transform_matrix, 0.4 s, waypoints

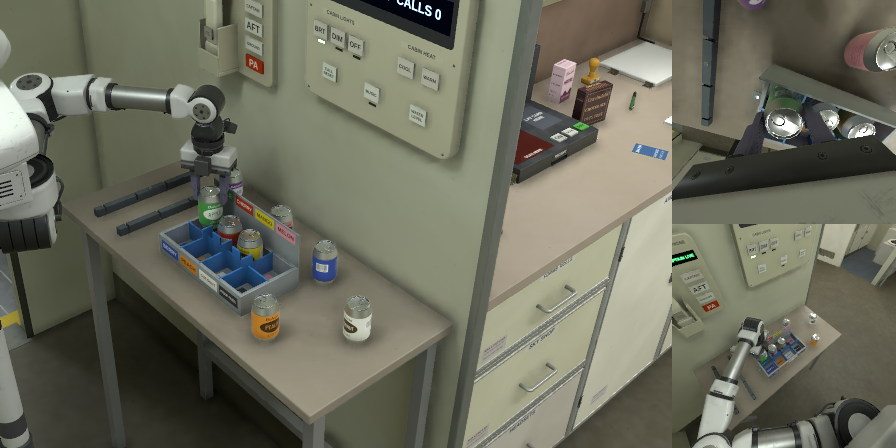R 663 97 123, 0 1 -100, 66 -75 -1, 51. Base. Camera -72 -1359 1152, 49 67 -56, 82 -57 4
matrix: 0.754 0.657 0.000 0.663 0.657 -0.754 0.008 0.097 0.005 -0.006 -1.000 0.123; gripper: 0.051
base: 0.000 0.000 0.000

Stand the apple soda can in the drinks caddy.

matrix: 0.754 0.657 0.001 0.662 0.657 -0.754 0.007 0.098 0.005 -0.005 -1.000 0.081; gripper: 0.066
